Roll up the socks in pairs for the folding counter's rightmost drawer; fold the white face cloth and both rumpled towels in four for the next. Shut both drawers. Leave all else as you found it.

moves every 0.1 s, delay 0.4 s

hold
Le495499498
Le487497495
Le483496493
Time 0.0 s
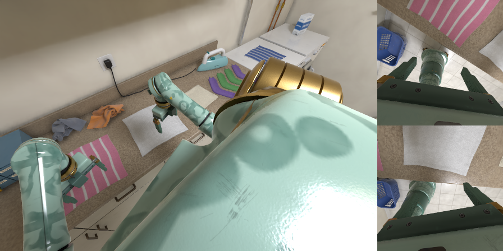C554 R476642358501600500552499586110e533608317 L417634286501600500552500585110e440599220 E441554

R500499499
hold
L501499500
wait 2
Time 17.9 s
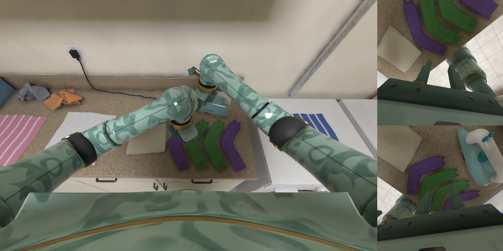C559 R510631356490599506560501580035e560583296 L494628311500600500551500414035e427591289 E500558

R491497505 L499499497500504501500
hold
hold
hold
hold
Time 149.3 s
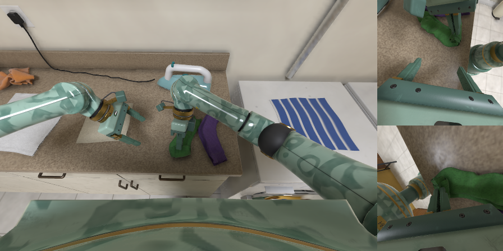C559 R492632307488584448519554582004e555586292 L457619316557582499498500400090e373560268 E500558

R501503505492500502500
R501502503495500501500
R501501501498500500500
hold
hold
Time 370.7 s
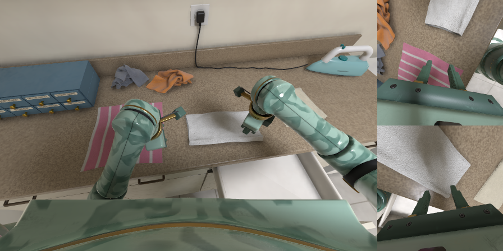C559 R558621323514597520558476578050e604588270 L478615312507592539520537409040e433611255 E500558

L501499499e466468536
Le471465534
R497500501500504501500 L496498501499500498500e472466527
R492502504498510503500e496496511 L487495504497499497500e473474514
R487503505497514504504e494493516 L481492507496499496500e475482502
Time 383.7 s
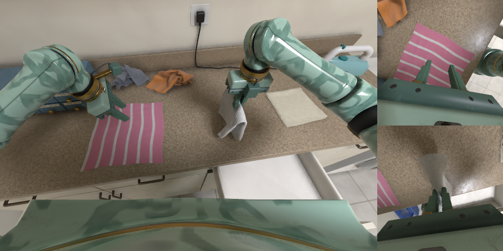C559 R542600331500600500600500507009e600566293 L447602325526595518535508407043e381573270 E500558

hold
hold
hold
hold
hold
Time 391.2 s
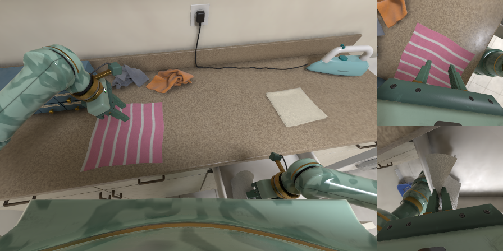C559 R553644266468595495594533513008e632566239 L447602325526595518535508407043e381573270 E500558

R509506501499500507500
R513505502499500506500
R515504503499500505500
R516504503500500505500
R516504503500500504500
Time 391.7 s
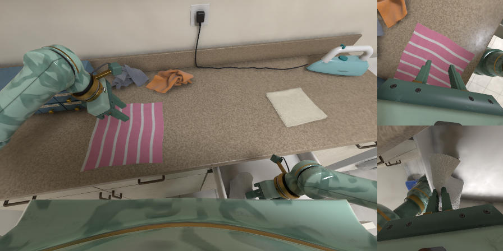C559 R555648266455589493588546513008e633563237 L447602325526595518535508407043e381573270 E500558

R517504503500500504500
R516505503499500504500
R515506503499501504500
R514508502
R514509502500500502500
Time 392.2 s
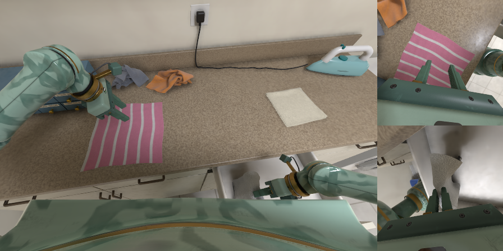C559 R563650268448585492584553513008e635557237 L447602325526595518535508407043e381573270 E500558

R514509502500500502500
R514509502500500502500
R513509502500500502500
R512509502500500502500
R509507502
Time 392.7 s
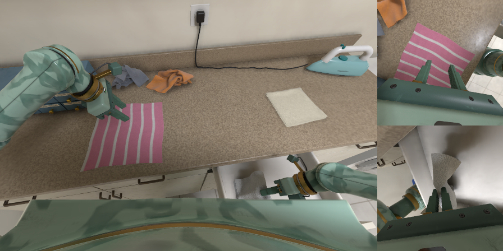C559 R571654269444582492582557512008e635557237 L447602325526595518535508407043e381573270 E500558

R507505501500500501500
hold
hold
hold
hold
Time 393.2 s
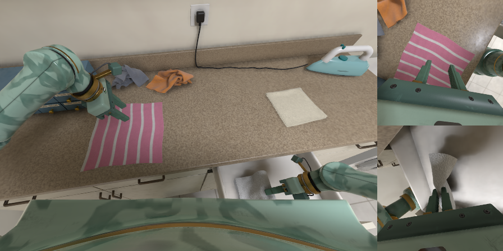C559 R576658270442581492580559512008e635558236 L447602325526595518535508407043e381573270 E500558

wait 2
R501502500
R503505500
R506508500
R508510501
R509512502
R509513502
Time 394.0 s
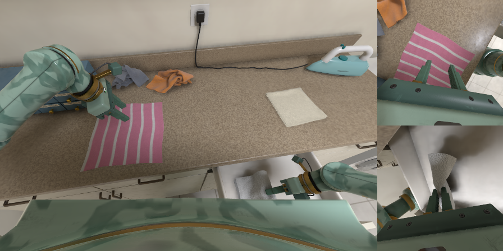C559 R577659270442581492580559512008e634559236 L447602325526595518535508407043e381573270 E500558

R510513502
R510514501
R509514501
R508515501
R507515501e495511504
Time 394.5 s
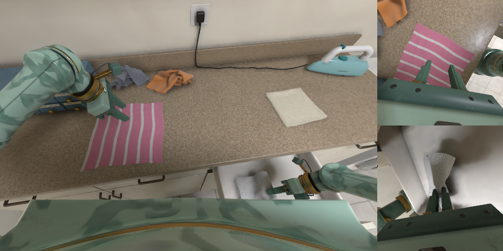C559 R581665271442581492580559512008e633564236 L447602325526595518535508407043e381573270 E500558

R507515501
R507514501
R506513500
R504510501
R503507501
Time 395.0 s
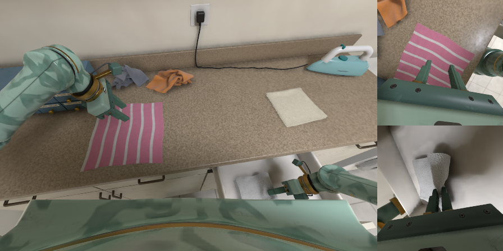C559 R586673271441581492580559512008e630570237 L447602325526595518535508407043e381573270 E500558

hold
hold
hold
hold
R501500500499500499510
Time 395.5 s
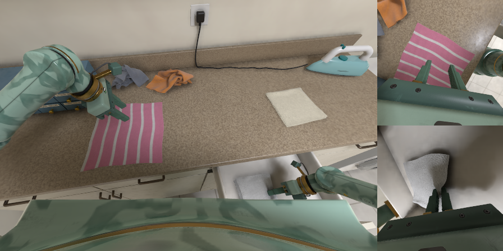C559 R588678272441581492580559512008e628574237 L447602325526595518535508407043e381573270 E500558

R501500500499500499509
R501499500
R502498500500500500509
R504497501
R507497501500500500510
R508496501
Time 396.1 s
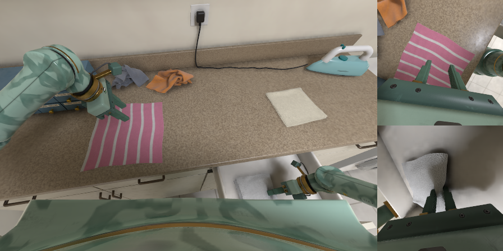C559 R589678272442581491580558511017e628574237 L447602325526595518535508407043e381573270 E500558

R510497501
R509497502
R508497502
R509497501
R509498501
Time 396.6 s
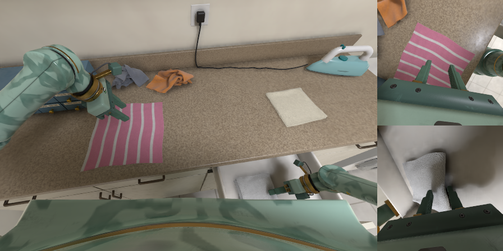C559 R591677272442581491580559511036e629572237 L447602325526595518535508407043e381573270 E500558

hold
hold
R500499500
hold
R501498500
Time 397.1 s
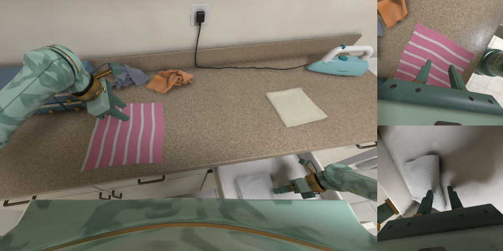C559 R596676273442581491580559511036e629571237 L447602325526595518535508407043e381573270 E500558

R502493500501500498500
R504486501501500497503
R506477501501500495500
R507469502502500493500
R505463503502500491500
R500460503502500490500
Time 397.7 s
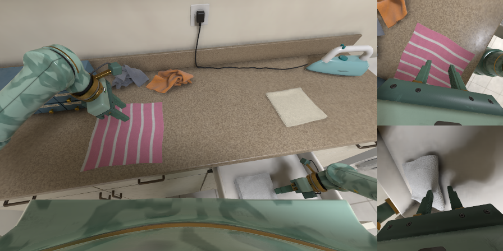C559 R597673273443582491581557512036e631568237 L447602325526595518535508407043e381573270 E500558

R496459503502500489500
R494458503502500489503
R493458503501500489500
R493459503501500489500
R494461503501500489500
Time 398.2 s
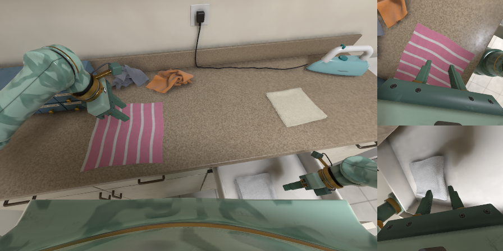C559 R599656275457590494589543513039e637547237 L447602325526595518535508407043e381573270 E500558

R494464503501500490500
R496472502501500492500
R497481501501500495500
R499490500500500498500
hold
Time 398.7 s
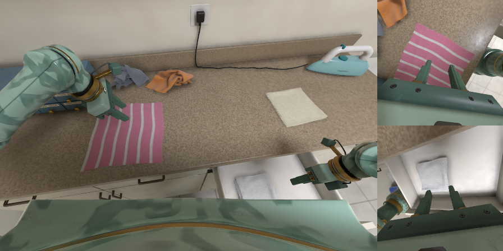C559 R596635276477597497596524514042e638529236 L447602325526595518535508407043e381573270 E500558

hold
R500500500500500500500
hold
hold
B500500499
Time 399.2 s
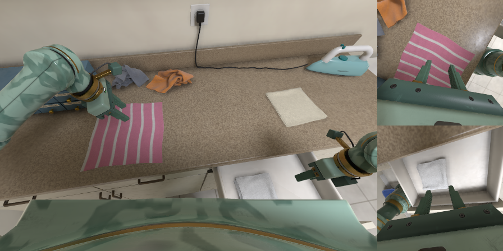C559 R594628277483599498597517514042e637525236 L447602325526595518535508407043e381573270 E500558

B499500489
B496500471
R500500499 B494499455
B493499447
B494500449
B495500461
B498500480
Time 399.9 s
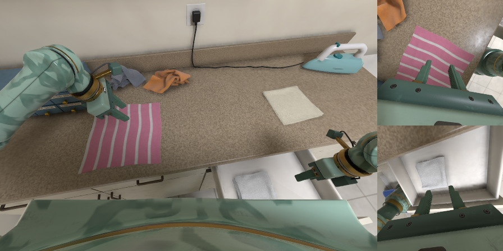C559 R595628277483599498598517514042e638526232 L447602325526595518535508407043e382573272 E500558

hold
hold
hold
hold
L498501504500497499500
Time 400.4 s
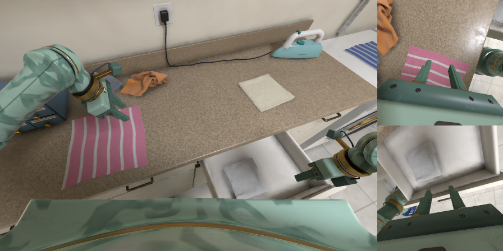C558 R594628277483599498597517514042e637526236 L447602325526595518535508407043e381573271 E500558

L496503509501494499500
L494506516501491498500
L492508520501488497500
L490509523501485497500
L489509525502484497500
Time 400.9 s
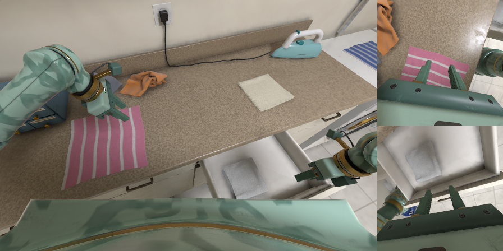C559 R594628277483599498598517514042e637526236 L446603326526595519538508408043e381574270 E500558

L489509527502483497500
L489509527502483496497
L489509526502483496500e510511502
L489510526502483497500
L489510527502484497500
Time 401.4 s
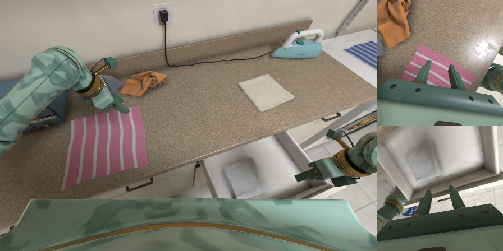C559 R594628277483599498598517514042e637526236 L442607338525593527559507420043e384577271 E500558

L488510528502484497500
L488511530502485497500
L488512533503486497500
L487514535503487498500
L486515538503488498497
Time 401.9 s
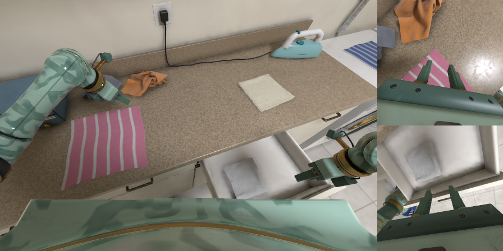C559 R594628277483599498598517514042e637526236 L436613352521591536580504441040e389581273 E500558

L486515540503489498500
L486516539503490498500
L486515537503490498500
L487513534503491499500
L490510527502493499500
